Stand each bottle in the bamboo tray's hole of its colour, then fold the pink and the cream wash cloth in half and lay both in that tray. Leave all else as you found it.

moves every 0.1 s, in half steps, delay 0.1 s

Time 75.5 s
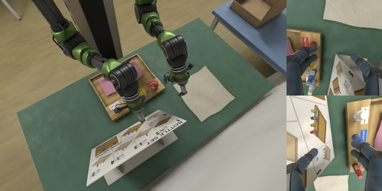C567 R496670300499600501448498586076t500453646i512546646m488545647e424637369 L542670331499600501558501419076t500547645i512454647m488454647e505637424

L517490484500500500500
L503496497500500500500
R498496501 L499498503
hold
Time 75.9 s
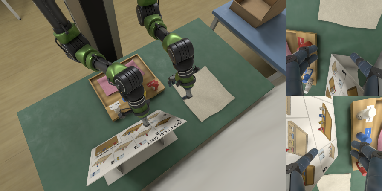C567 R498668298499600501448498585076t500453646i512546646m488545647e427636367 L545668329499600501558502419076t500547645i512454647m488454647e507636421

hold
B500501500
B500508500
B500518500
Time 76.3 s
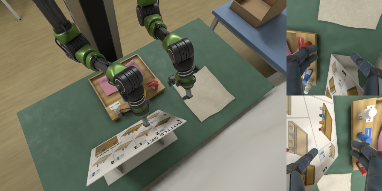C567 R498669298499600501448498585076t500453646i512546646m488545647e428636367 L545669329499600502558502419076t500547645i512454647m488454647e508636421

R502498506 B499530499
B499540499
B499549499
B500556499
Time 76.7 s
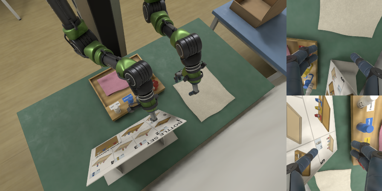C567 R508669305499600501448498586076t500453646i512546646m488545647e436636373 L555668336499600502558502419076t500547645i512454647m488454647e516637427

B499562499
B499566499
B499567499
B499567499
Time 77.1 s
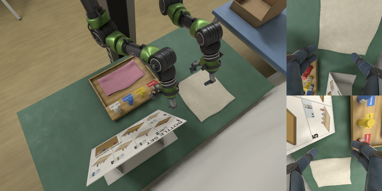C567 R533669322499600501449498586076t500453646i512546646m488545647e462636391 L580669353499600501558502418076t500547645i512454647m488454647e542636445

B499565500
B499561500
B499555499
B499548499
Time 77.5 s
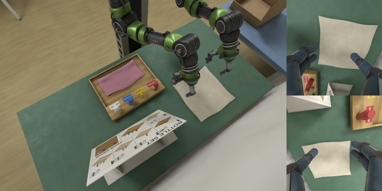C567 R554668337499600501449498586076t500453646i512546646m488545647e483636406 L602669367499600501558502418076t500547645i512454647m488454647e564636459

B500539499
B500529500
B500518500
hold
